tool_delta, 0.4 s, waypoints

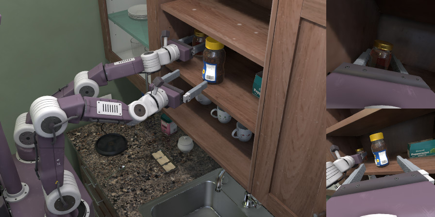R 70 678 1138, 68 0 73, 73 0 -68, 110. L 131 673 1432, 76 1 65, 65 0 -76, 68. Camera 1446, -2 57 82, 100 3 0

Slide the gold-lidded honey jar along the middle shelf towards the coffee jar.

R499500502 L500500502500501500489
